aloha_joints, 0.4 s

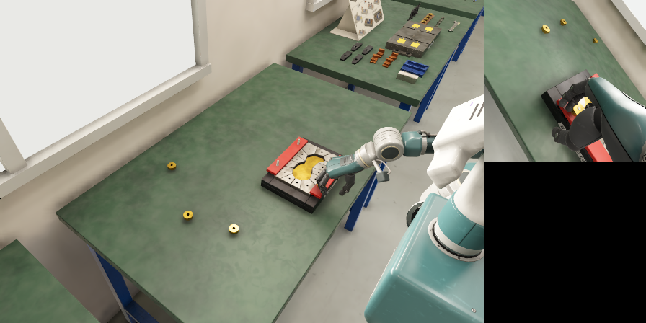R joints 100 112 -117 138 74 -44 0, 326 -293 917, 1 -1 -100, 88 48 1, 36, tips 16 21 124, 24 72 125, 7 71 125, -10 40 66, -21 39 59. Torso joints 691. Base. Camera 131 435 1696, 43 -58 -69, -79 -62 2
[1.750, 1.947, -2.035, 2.416, 1.290, -0.776, 0.001, 0.37, 0.016, 0.021, 0.124, 0.024, 0.072, 0.125, 0.007, 0.071, 0.125, -0.010, 0.040, 0.066, -0.021, 0.039, 0.059, 0.691, 0.000, 0.000, 0.000]

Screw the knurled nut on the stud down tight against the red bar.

[1.756, 1.815, -2.046, 2.360, 1.255, -0.754, 0.101, 0.39, 0.016, 0.020, 0.124, 0.024, 0.073, 0.125, 0.007, 0.073, 0.126, -0.010, 0.041, 0.066, -0.021, 0.039, 0.059, 0.691, 0.000, 0.000, 0.000]
